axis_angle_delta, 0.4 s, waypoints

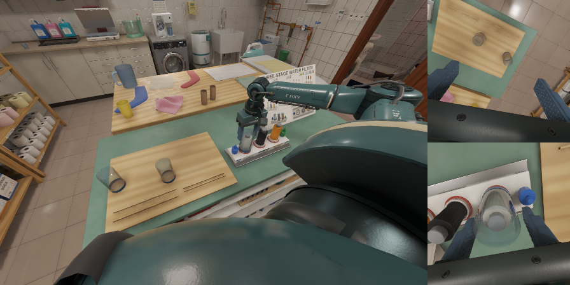R 396 -430 133, 0 2 -100, 19 98 2, 66. L 416 28 569, 0 0 -100, 0 100 0, 110. Base. Head -34 46. Camera 96 -46 564, 57 -39 -72, -57 -82 0

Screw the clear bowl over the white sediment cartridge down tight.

right position: 0.0 0.0 0.0; rotation: -0.02 -0.08 1.00 6.1; gripper: 5.1
base: 0.0 0.0 0.0
head: 0.2 -0.2
